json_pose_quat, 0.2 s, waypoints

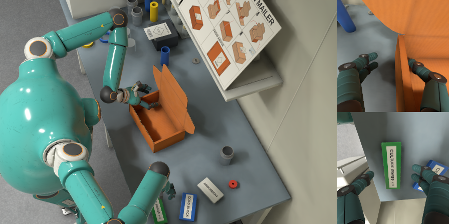R 304 -360 64, -2 0 -100, 100 -7 -2, 83, tips 0 -51 145, 12 49 146, -12 49 146. L 443 99 35, 81 8 -58, 10 -99 1, 66, tips 0 43 146, 12 -41 147, -12 -41 146. Base. Camera 71 -927 1662, 22 48 -85, 94 -35 4
{"right": {"position": [0.304, -0.360, 0.064], "rotation": [0.006, -0.731, -0.682, 0.006], "gripper": 0.083, "thumb": [0.000, -0.051, 0.145], "index": [0.012, 0.049, 0.146], "middle": [-0.012, 0.049, 0.146]}, "left": {"position": [0.443, 0.099, 0.035], "rotation": [0.020, -0.888, -0.048, -0.457], "gripper": 0.066, "thumb": [0.000, 0.043, 0.146], "index": [0.012, -0.041, 0.147], "middle": [-0.012, -0.041, 0.146]}, "base": [0.000, 0.000, 0.000]}

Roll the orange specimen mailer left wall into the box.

{"right": {"rotation": [0.005, -0.731, -0.682, 0.005], "index": [0.012, 0.050, 0.147], "middle": [-0.012, 0.050, 0.146]}, "left": {"position": [0.436, 0.101, 0.063], "rotation": [0.029, -0.913, -0.028, -0.406], "thumb": [0.000, 0.042, 0.146], "middle": [-0.012, -0.041, 0.147]}}
